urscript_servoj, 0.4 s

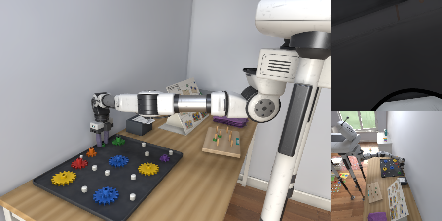R joints -34 85 102 48 86 78 157, 907 113 23, 0 0 -100, 13 -99 0, 36. Torso joints 634. Base. Camera 59 761 553, 56 -77 -32, -80 -60 5
servoj([-0.5867, 1.4874, 1.7717, 0.8460, 1.5016, 1.3671, 2.7473])
rq_move(172)
set_torso([0.634])
set_base([0.000, 0.000, 0.0000])

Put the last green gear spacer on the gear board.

servoj([-0.5853, 1.4811, 1.7747, 0.8421, 1.5045, 1.3605, 2.7492])
rq_move(255)
